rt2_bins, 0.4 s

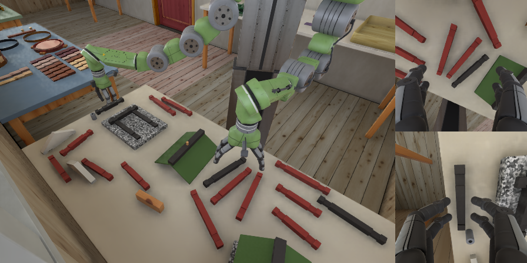R 145 -774 52, -1 0 -100, 52 86 0, 38, tips 18 -27 146, 18 27 147, -18 27 147, -18 -27 147. L 526 -74 178, 0 0 -100, 0 -100 0, 126, tips 18 74 147, 18 -74 147, -18 -74 147, -18 74 147. Base. Camera 1004 -125 756, -70 -13 -70, -19 98 0

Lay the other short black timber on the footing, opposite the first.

0 127 128 119 128 128 128 195 128 132 128 128 124 128 128 123 128 128 132 128 127 131 128 128 128 130 0 128 128 128 128 128 128 128 128 128 128 128 128 128 128 128
